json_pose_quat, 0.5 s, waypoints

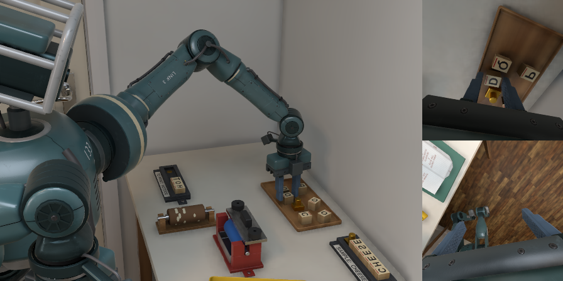R 396 -331 331, 0 0 -100, 0 -100 0, 110. L 330 618 32, 1 0 -100, 63 77 1, 37. Base. Camera 744 -711 830, -39 82 -42, 90 43 0
{"right": {"position": [0.396, -0.331, 0.331], "rotation": [0.000, -1.000, 0.000, 0.000], "gripper": 0.110}, "left": {"position": [0.330, 0.618, 0.032], "rotation": [0.004, 0.337, 0.941, 0.004], "gripper": 0.037}, "base": [0.000, 0.000, 0.000]}

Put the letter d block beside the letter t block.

{"right": {"position": [0.396, -0.332, 0.331]}, "left": {"position": [0.330, 0.618, 0.034], "rotation": [0.005, 0.338, 0.941, 0.004], "gripper": 0.021}}
